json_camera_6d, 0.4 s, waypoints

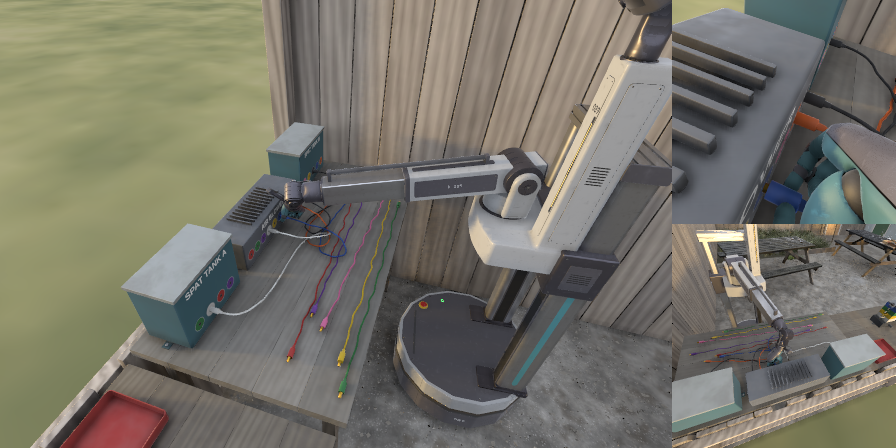R -209 -16 1409, -43 72 54, 30 -45 84, 0, tips 16 37 102, 19 60 103, 7 32 70, -7 29 64, -17 31 56. Base. Camera 902, 2 -78 -62
{"arm": {"position": [-0.209, -0.016, 1.409], "rotation": [-0.852, -0.522, 0.026, 0.302, -0.450, 0.841], "gripper": 0.000, "thumb": [0.016, 0.037, 0.102], "index": [0.019, 0.060, 0.103], "middle": [0.007, 0.032, 0.070], "ring": [-0.007, 0.029, 0.064], "little": [-0.017, 0.031, 0.056]}, "base": [0.000, 0.000, 0.000]}

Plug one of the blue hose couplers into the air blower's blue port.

{"arm": {"position": [-0.221, -0.017, 1.410], "rotation": [-0.855, -0.518, 0.020, 0.293, -0.451, 0.843], "gripper": 0.001, "thumb": [0.021, 0.057, 0.088], "index": [0.024, 0.038, 0.085], "middle": [0.007, 0.032, 0.069], "ring": [-0.008, 0.029, 0.063], "little": [-0.016, 0.031, 0.057]}, "base": [0.000, 0.000, 0.000]}
